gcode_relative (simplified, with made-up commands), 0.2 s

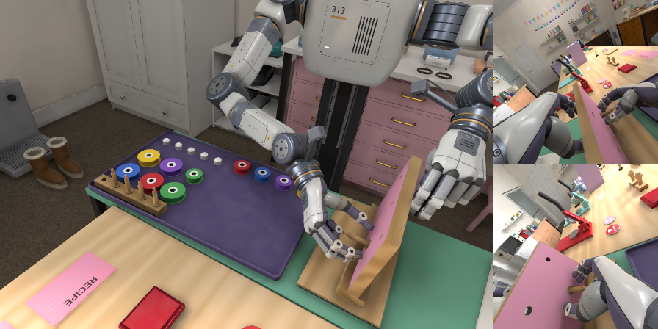R 639 167 86, 5 96 -28, 96 -13 -26, 48, tips 15 16 125, 24 81 124, 6 77 126, -10 40 64, -21 39 58. L 587 237 162, 28 -16 -95, -96 4 -29, 46, tips 15 -16 124, 24 -77 125, 7 -77 125, -10 -40 66, -21 -39 59. Base. Camera 1086 122 535, -73 -31 -60, -43 90 6

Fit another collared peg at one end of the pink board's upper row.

T1 G91 G1 X-1.9 Y-16.2 Z2.6 A0.0 B0.0 C0.0 S45.4
T1 M100 (ring) 0.0 -0.2 1.5
T2 G91 G1 X0.0 Y0.0 Z0.0 A0.0 B0.0 C0.0 S46.1
